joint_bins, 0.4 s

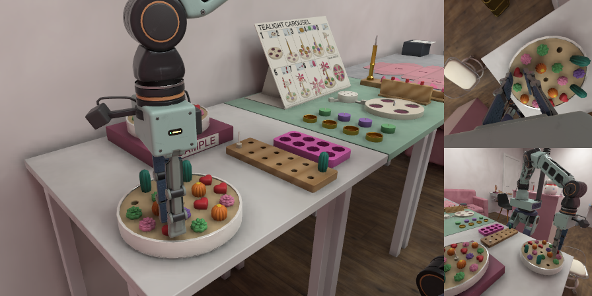R joints -39 61 29 67 -29 59 -5, 392 516 62, -1 1 -100, 97 -25 -1, 30. Torso joints 333. Camera 3 754 377, 68 -60 -41, -67 -74 -2

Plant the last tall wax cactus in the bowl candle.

152 91 132 183 132 112 132 55 128
